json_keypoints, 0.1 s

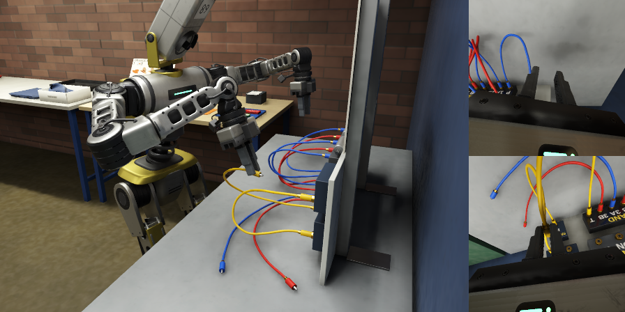R 482 -110 203, 40 7 -92, -13 99 2, 13. L 312 430 207, 14 0 -99, -1 100 -1, 29. Base. Camera 993 -767 569, -61 70 -37, 76 65 -1
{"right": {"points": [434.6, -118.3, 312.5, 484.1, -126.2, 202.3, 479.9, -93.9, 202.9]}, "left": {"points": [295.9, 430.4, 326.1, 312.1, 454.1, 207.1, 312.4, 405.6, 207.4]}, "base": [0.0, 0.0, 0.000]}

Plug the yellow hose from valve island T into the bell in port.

{"right": {"points": [468.9, -94.6, 314.2, 526.7, -90.5, 208.6, 521.9, -70.6, 208.8]}, "left": {"points": [295.7, 430.6, 325.8, 312.0, 454.1, 206.8, 312.2, 405.6, 207.1]}, "base": [0.2, 0.1, 0.000]}
